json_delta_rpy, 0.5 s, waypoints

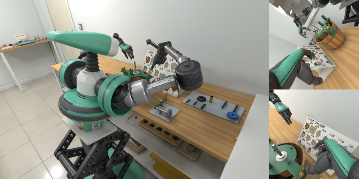R 530 -60 253, -15 41 -90, 94 33 0, 48, tips 15 4 124, 16 90 125, 6 43 74, -10 40 66, -22 39 60. L 628 284 224, 23 -29 -93, 27 94 -23, 76, tips 16 -1 124, 24 -93 126, 6 -92 125, -10 -40 66, -21 -39 60. Base. Camera -267 -662 669, 60 61 -52, 68 -73 -9

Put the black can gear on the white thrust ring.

{"right": {"position": {"x": 64.3, "y": -125.8, "z": -34.4}, "rotation": {"roll": -0.6, "pitch": -0.3, "yaw": -31.5}, "grip": 0.47, "thumb": {"thumb_x": 0.0, "thumb_y": 1.8, "thumb_z": -3.0}, "index": {"index_x": -1.0, "index_y": -1.6, "index_z": -2.6}, "middle": {"middle_x": 0.0, "middle_y": 0.0, "middle_z": 1.0}, "ring": {"ring_x": 0.0, "ring_y": 1.0, "ring_z": 0.0}, "little": {"little_x": 1.0, "little_y": 0.0, "little_z": 0.0}}, "left": {"position": {"x": 0.2, "y": 0.2, "z": 0.2}, "thumb": {"thumb_x": 0.0, "thumb_y": -0.3, "thumb_z": 0.0}, "middle": {"middle_x": 0.0, "middle_y": -0.3, "middle_z": 0.0}, "ring": {"ring_x": 0.0, "ring_y": -0.1, "ring_z": 0.1}, "little": {"little_x": 0.3, "little_y": 0.1, "little_z": -0.1}}, "base": {"forward": 0.0, "left": 0.1, "turn_left": 0.0}}
